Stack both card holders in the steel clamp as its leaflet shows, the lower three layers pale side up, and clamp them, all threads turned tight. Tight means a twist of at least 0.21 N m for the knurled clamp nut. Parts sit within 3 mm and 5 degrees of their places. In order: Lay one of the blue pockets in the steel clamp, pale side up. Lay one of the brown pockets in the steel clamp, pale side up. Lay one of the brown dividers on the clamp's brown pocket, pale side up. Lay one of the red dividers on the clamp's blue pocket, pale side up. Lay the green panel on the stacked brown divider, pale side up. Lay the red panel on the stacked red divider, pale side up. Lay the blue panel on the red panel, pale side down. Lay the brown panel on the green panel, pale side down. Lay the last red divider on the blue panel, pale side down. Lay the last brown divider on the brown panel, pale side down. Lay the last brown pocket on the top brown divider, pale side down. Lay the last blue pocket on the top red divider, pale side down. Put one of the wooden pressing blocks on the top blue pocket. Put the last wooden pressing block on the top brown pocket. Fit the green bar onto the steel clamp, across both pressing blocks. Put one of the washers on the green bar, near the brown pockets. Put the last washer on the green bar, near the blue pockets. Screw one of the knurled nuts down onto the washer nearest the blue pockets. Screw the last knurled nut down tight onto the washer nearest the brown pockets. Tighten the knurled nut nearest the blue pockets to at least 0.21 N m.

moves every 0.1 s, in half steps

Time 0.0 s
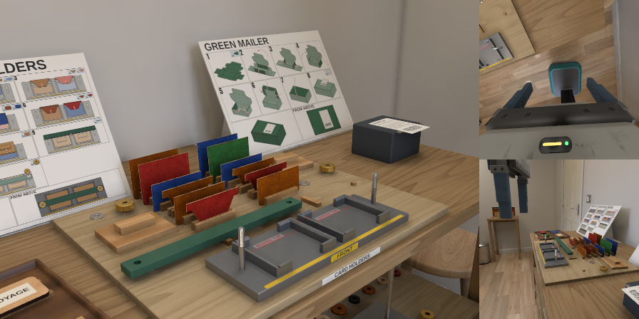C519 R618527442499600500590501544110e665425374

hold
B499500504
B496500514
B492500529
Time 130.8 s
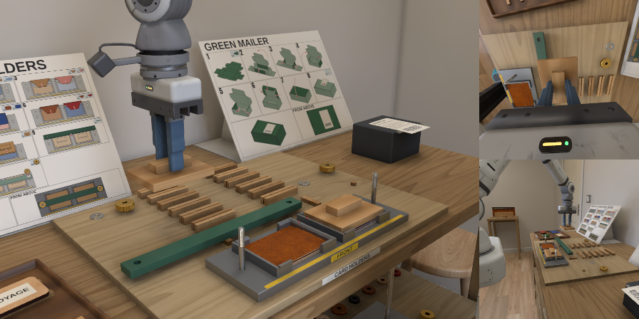C519 R477559411499600500434499575023e548448390

R625496457
R625504457
R622520460
R612542462
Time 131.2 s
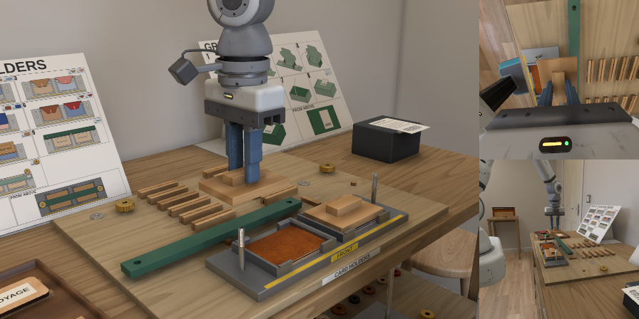C519 R504562402499600500434500576023e564436385

R584564470
R557572480
R529556490
R510532497
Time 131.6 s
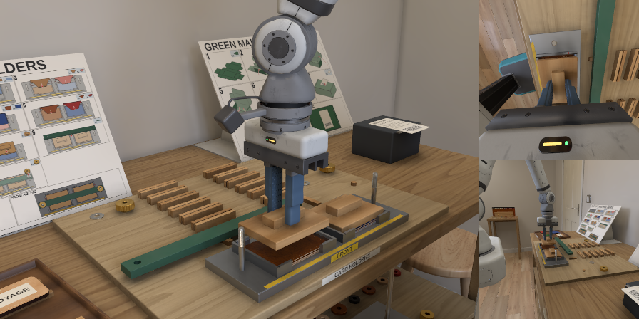C519 R514575398500600500435500576023e562437385

R502512500
hold
hold
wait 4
R500502500
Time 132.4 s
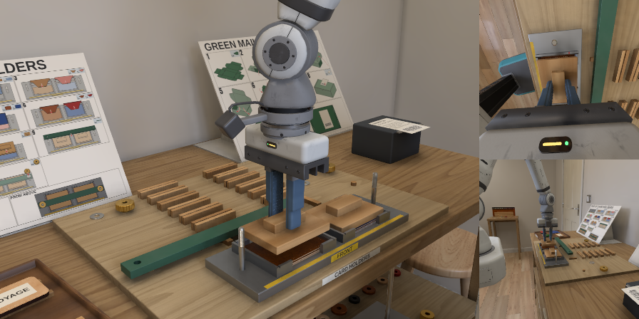C519 R514576399500600500434500576023e561438385

R498506500
R498512500
R500518500
R500518500500500502500
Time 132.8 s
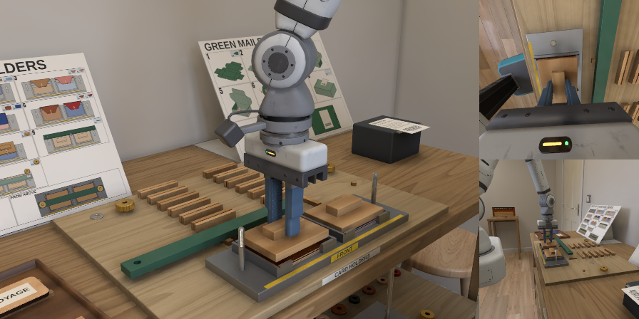C519 R514579399500600500434500576023e559439386

R500514500
R500508500
hold
hold
R500502500500500500517
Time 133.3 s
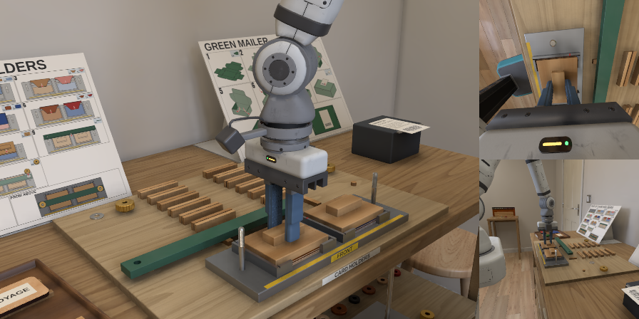C519 R514581399499600500435500576023e557440387

hold
hold
hold
hold
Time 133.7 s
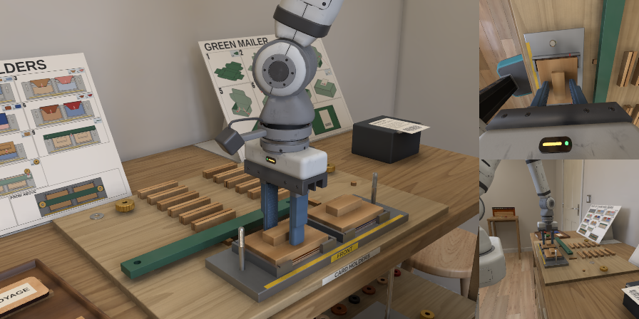C519 R514581399499600500435500576040e557441387

hold
hold
R500484500
R500470502
R495464510
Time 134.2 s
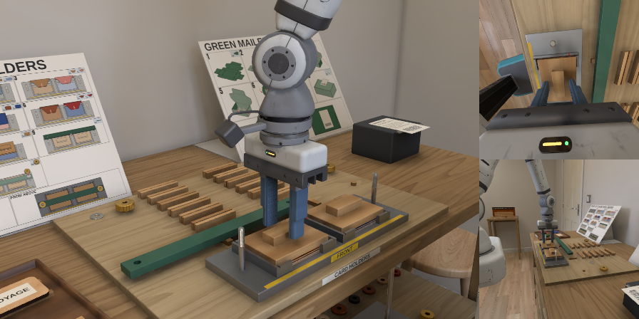C519 R514578399499600500435500576040e559439386

R490468523500500500508
R477482546
R466494566500500498500
R461500577
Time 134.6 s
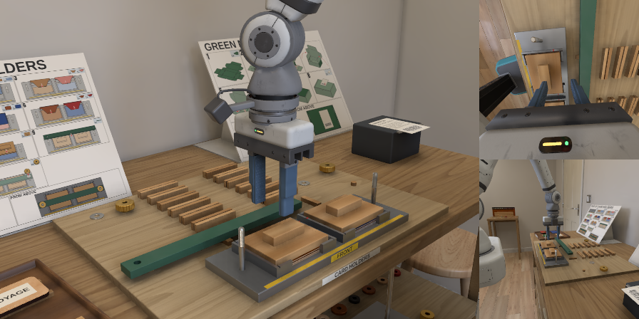C519 R509574408500600500434500576048e560439390

R461502575
R472504556
R482510535
R491514517
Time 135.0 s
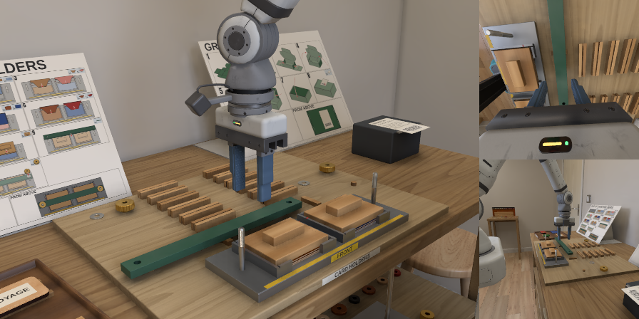C519 R503575420500600499434501576048e556444396

R498516504
R500510500
hold
R500500500500500502500
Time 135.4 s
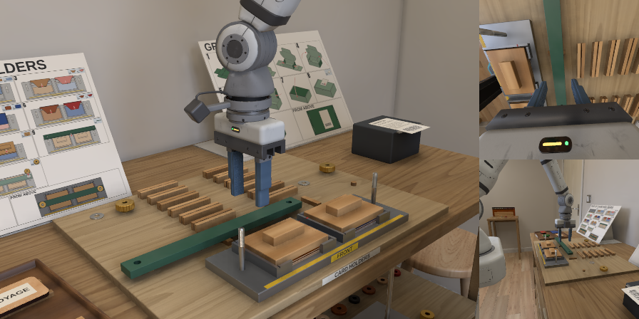C519 R502577421500600500434500576048e554445397

hold
hold
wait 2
R496502494
R487506489
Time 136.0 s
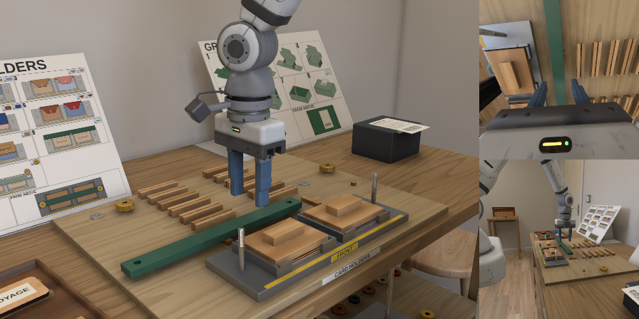C519 R502577421499600500434500576048e554445397

R472512478
R462520469
R460528467
R466532470
